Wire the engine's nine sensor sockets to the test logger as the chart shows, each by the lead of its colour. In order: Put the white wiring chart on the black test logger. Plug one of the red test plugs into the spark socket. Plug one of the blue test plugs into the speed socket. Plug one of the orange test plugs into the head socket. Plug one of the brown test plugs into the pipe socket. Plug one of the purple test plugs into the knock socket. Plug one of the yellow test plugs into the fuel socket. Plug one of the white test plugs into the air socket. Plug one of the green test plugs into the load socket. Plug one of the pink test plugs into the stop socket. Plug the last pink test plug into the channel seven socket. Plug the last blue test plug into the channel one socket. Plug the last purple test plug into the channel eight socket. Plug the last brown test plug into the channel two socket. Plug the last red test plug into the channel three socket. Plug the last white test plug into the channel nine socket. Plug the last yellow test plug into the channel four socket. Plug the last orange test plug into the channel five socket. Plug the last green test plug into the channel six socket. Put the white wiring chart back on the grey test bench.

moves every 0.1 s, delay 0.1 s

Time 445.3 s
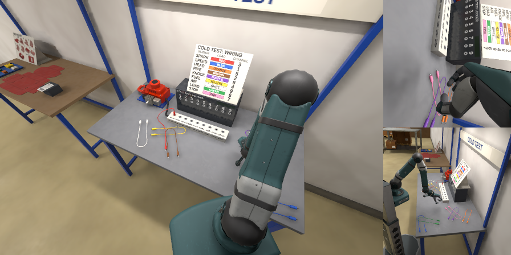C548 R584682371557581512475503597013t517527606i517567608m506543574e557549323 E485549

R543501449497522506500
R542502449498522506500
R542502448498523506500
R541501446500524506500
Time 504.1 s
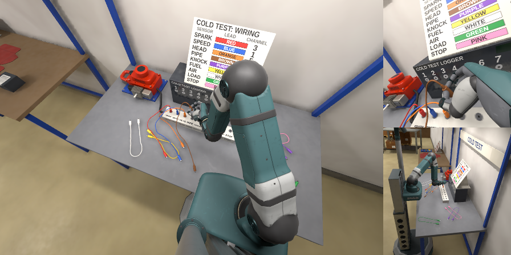C561 R498670377423544547551497586002t517535605i520557608m507546563e529561314 E521561

R503542502
R502534500t503512494i502486490
R502524500t502508497i501490493m500500499
R501513500t502505498i501493495
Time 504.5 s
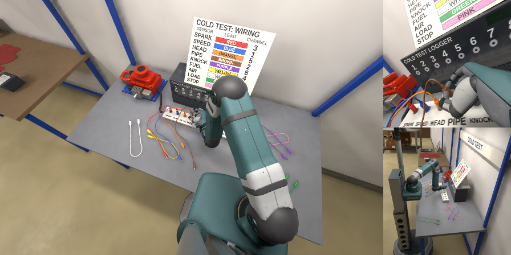C561 R499686378422537550554499584002t518535605i519557608m507546563e526580324 E521561

hold
Rt501505498
Rm500500501
hold
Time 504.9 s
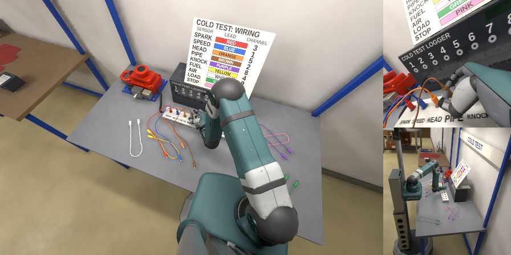C561 R499688378422537550554499584002t519534606i520557607m507546562e526584326 E521561

hold
hold
R501499500
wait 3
R500501500500500501500
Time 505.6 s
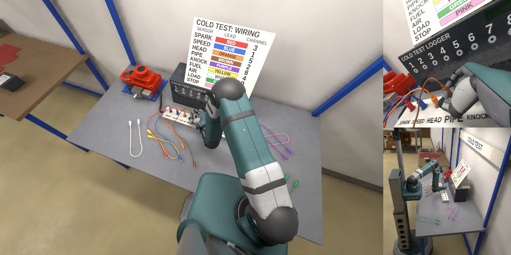C561 R499688378422537550554499584002t519534606i520557607m507546563e526583326 E521561

R501503499502501506500
R501504498503502510500
R501504498502502508500
hold
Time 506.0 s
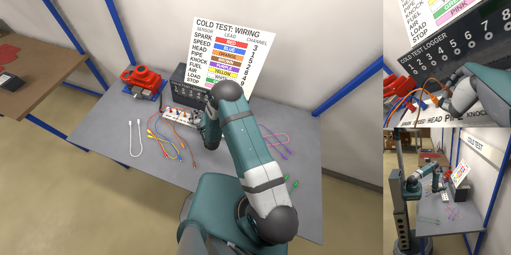C561 R499689378420530552555502583002t519534606i520557607m507546563e526587327 E521561

hold
hold
hold
R500501500
R500503500
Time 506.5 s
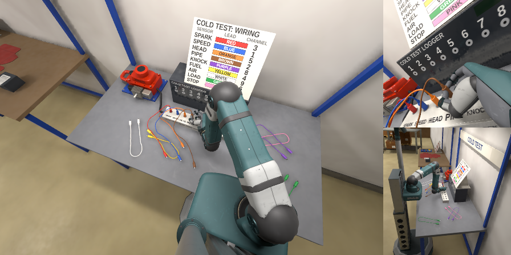C561 R499689378420527553556503583002t519534606i520557607m507546563e526589327 E521561

R500505500
R500506500
R500505500
R501503500
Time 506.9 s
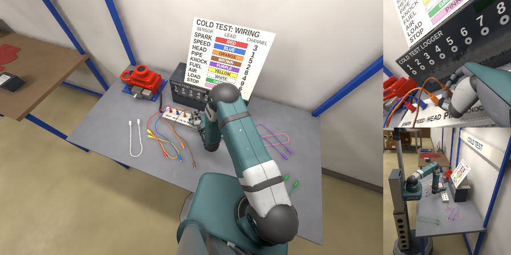C561 R499691378420527553556503583002t519534606i520557607m507546563e525591328 E521561

R501503499
R501503499t500508497i501491495
R500503499t500509496i501489494
R500504499t500511495i501488493
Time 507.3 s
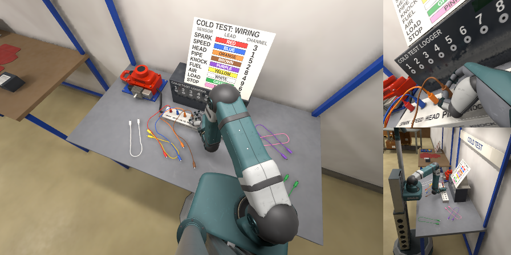C561 R499692378420527553556502583003t519534606i520558607m507546563e525592328 E521561

R500506499t501512494i502486492
R500507498t501514493i502485490
R500507498i504484489
R500507498t501514493
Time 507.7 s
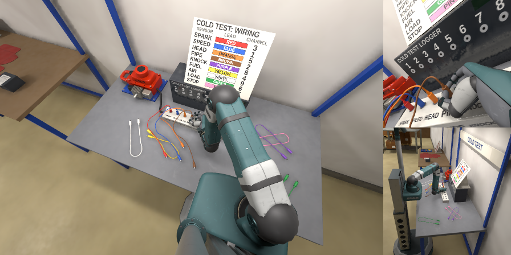C561 R499693378420527553556502583002t519535605i518558608m507546563e525593328 E521561

R501507498
R501507498
hold
R500507498
